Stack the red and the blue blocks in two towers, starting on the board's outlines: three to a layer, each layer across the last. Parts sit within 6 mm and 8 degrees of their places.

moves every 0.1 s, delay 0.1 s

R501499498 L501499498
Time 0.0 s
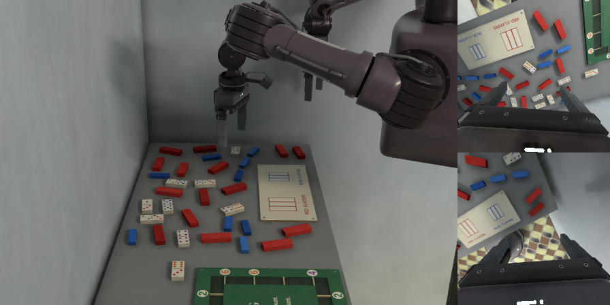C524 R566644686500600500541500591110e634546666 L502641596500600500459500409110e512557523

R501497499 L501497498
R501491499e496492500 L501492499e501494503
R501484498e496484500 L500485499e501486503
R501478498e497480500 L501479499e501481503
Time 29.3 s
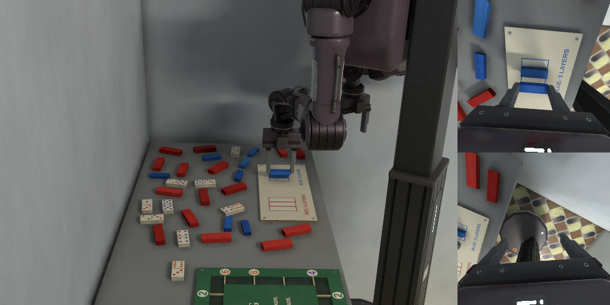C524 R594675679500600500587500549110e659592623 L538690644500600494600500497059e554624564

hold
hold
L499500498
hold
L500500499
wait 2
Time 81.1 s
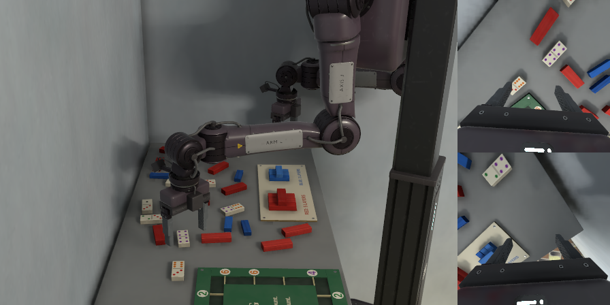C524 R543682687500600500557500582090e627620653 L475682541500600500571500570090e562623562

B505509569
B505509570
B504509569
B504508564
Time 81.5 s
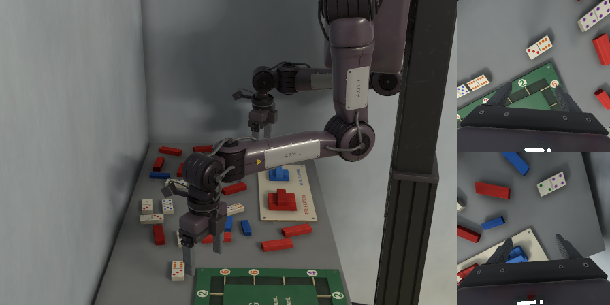C524 R523682672500600500539500592090e612620656 L488682514500600500555500584090e568623553

B504507556
B503506545
B502504533
B501502519
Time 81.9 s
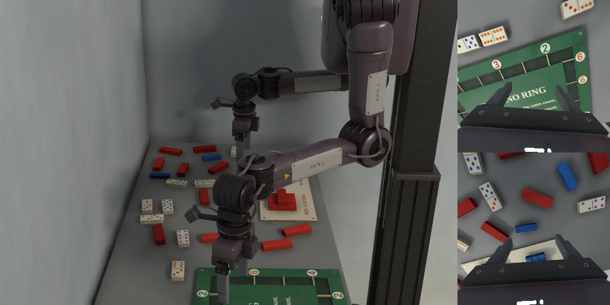C524 R509682654500600501521499598090e599620656 L504682493500600500538500592090e575623546

L501499502500500500500
hold
hold
hold
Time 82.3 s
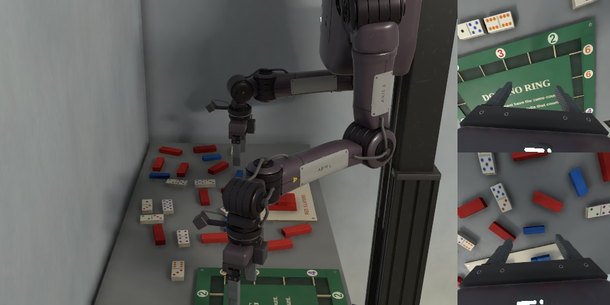C524 R508682652500600500519500598090e598620656 L506682491500600500536500593090e576623546

hold
R497499501
R492499502
R478499505500499500500
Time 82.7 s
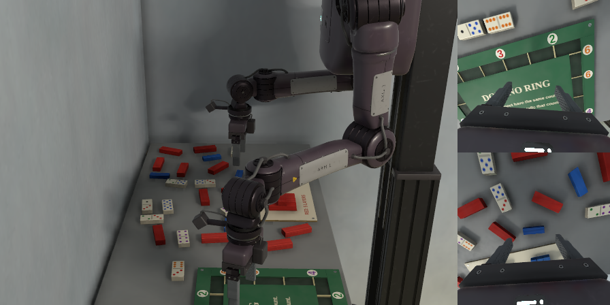C524 R507682653500600500519500598090e597620656 L506682491500600500536500593090e576623546

R464500509500498500500
R450503511499497500500
R441507513499497500500
R440512513500498501500
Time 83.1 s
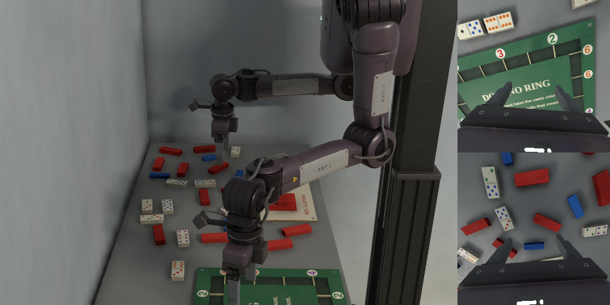C524 R488683657500600500516500599090e575624655 L506682491500600500536500593090e576624546

R446515513501498501500
R460513510
R474510507500499501500
R488505503500499501500
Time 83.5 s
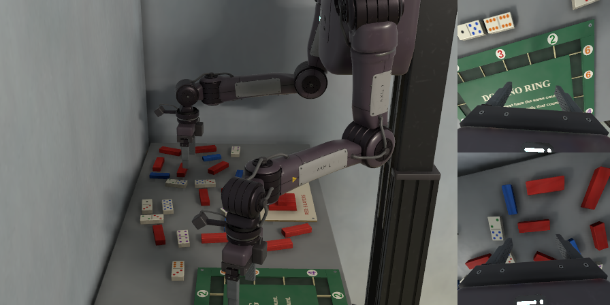C524 R468689662501600500513500599090e558622658 L506682491500600500536500593090e576623546

R497501501
hold
hold
hold
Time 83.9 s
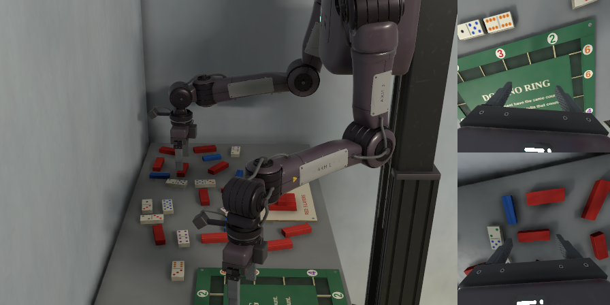C524 R465690662500600500512500599090e554621659 L506682491500600500536500593090e576623546

R501503500
R501507500
R501510501500499500500
R501511501
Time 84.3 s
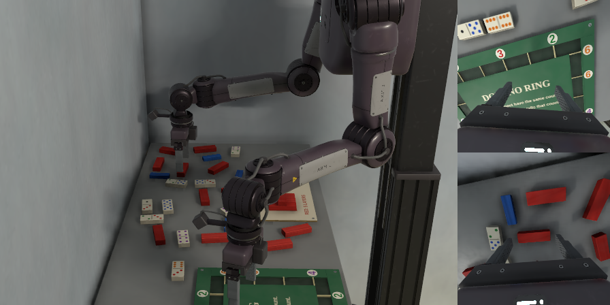C524 R465692662500600500512500599090e554621659 L506682491500600500536500593090e576623546

R501510500
R501508500500500500483
R501505500
R501502500500500500460
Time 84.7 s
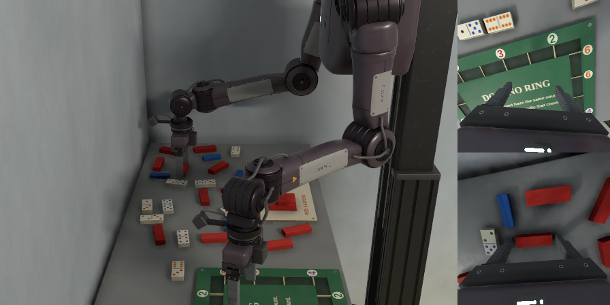C524 R465697662500600500511500599090e553620660 L506682491500600500536500593090e576623546

R501500500500500500460
R501500501500500501460
R501500501500500501460
R502499500500500500490
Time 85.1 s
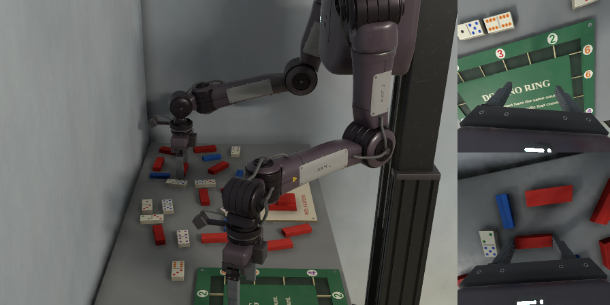C524 R464698662500600500511500599074e553620660 L506682491500600500536500593090e576623546

R501495500500500500490
R502489500500500500490
R506479496
R512473491
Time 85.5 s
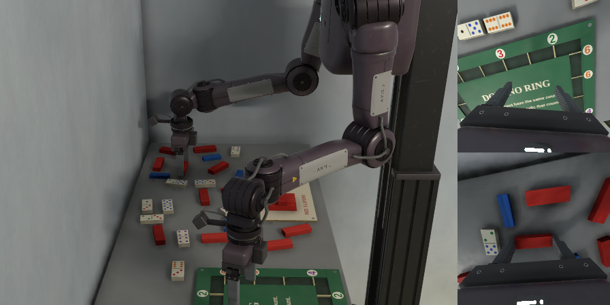C524 R465695662500600500511500599074e554621660 L506682491500600500536500593090e576623546

R524476481500499500500
R536483471
R545490465500498499500
R550495462
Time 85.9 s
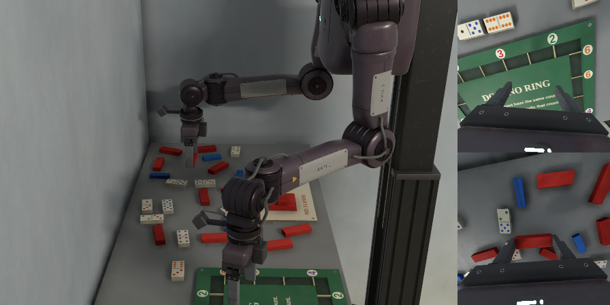C524 R477685652499600501510500599074e570624656 L506682491500600500536500593090e576623546

R551499460499498500500
R551500460499498500500
R551501460500498500500
R550502460500498500500
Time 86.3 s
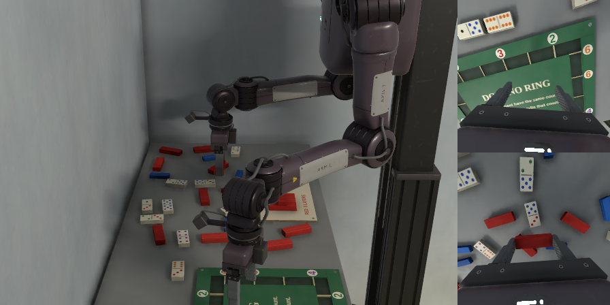C524 R500684633499600500507500600074e588622661 L506682491500600500536500593090e576623546

R550503460
R549503461499498499500
R542503467
R534502474499499500500
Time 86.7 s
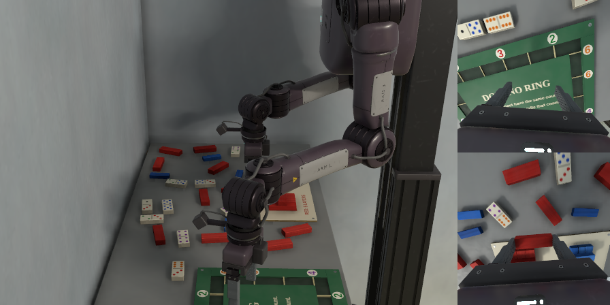C524 R521686615500600500504500600074e593620671 L506682491500600500536500593090e576623546

R522501483500499500500
R510501492
R504500498
hold
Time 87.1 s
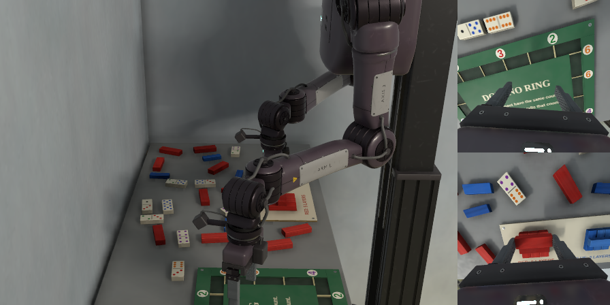C524 R529686609500600500503500600074e591619674 L506682491500600500536500593090e576623546

hold
hold
R500503501
R501507501
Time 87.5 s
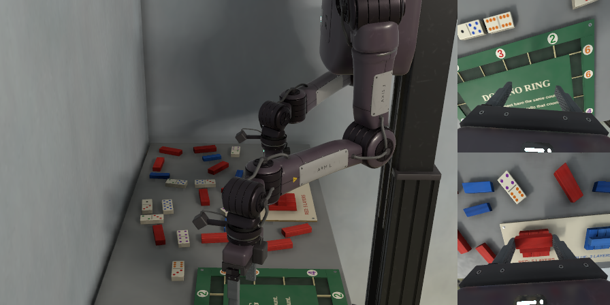C524 R529686609500600500503500600074e591619674 L506682491500600500536500593090e576623546

R501509501
R502510500
R503509500
R502506500
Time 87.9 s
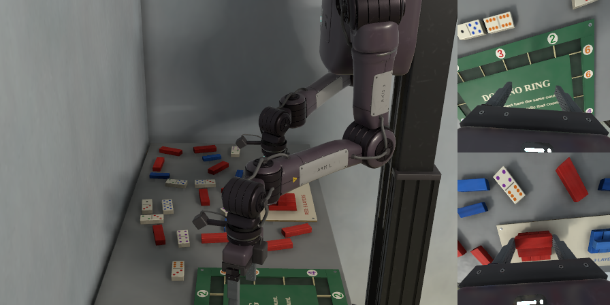C524 R530691609500600500503500600074e591620673 L506682491500600500536500593090e576623546

R502504501
R502502501499500500516
hold
hold
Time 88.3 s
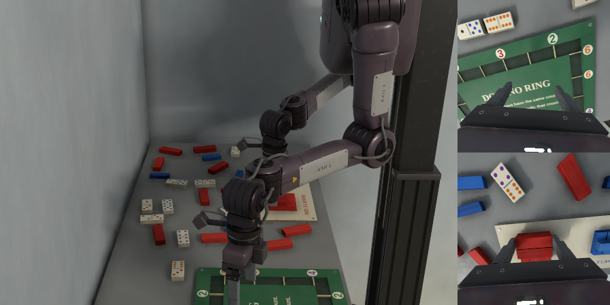C524 R530692609500600500503500600074e591620673 L506682491500600500536500593090e576623546

hold
hold
R501496500
R500492501
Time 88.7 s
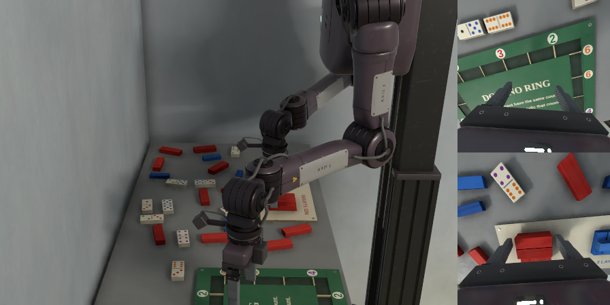C524 R530692609500600500503500600090e592619673 L506682491500600500536500593090e576623546

R494487502500499500500
R486483503500498500500
R470486505500497500500
R455493509500496500500
